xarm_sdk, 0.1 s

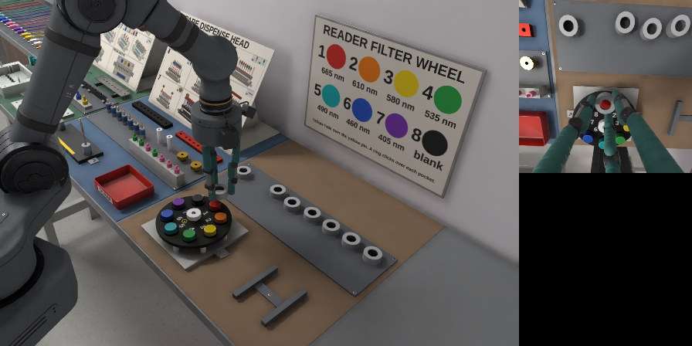R 491 -150 82, 1 0 -100, 41 -91 1, 36. Base. Camera -197 -570 705, 73 35 -59, 44 -90 3
arm.set_servo_cartesian([491.1, -150.3, 82.3, 179.5, -0.5, 24.3])
arm.set_gripper_position(241)
base.move(0.0, 0.0, 0.0)

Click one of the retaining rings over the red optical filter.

arm.set_servo_cartesian([477.7, -147.6, 75.1, 179.9, 0.0, 24.9])
arm.set_gripper_position(183)
